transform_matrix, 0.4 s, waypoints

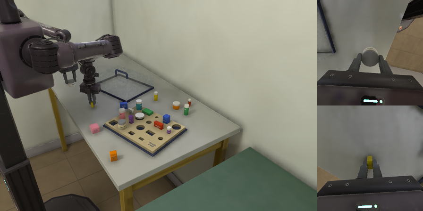R 386 60 36, 0 0 -100, 57 -82 0, 13. L 377 281 105, 0 0 -100, -100 4 0, 45. Base. Camera -250 -1097 771, 62 59 -51, 70 -72 2
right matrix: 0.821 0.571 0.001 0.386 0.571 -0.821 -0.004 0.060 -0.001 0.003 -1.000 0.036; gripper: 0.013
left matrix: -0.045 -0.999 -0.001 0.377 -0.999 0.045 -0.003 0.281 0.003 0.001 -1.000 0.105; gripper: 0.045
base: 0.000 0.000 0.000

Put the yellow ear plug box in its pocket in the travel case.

right matrix: 0.786 0.618 -0.004 0.374 0.618 -0.786 0.001 0.042 -0.002 -0.004 -1.000 0.109; gripper: 0.009
left matrix: 0.397 -0.918 -0.002 0.499 -0.918 -0.397 0.001 0.207 -0.002 0.002 -1.000 0.143; gripper: 0.044
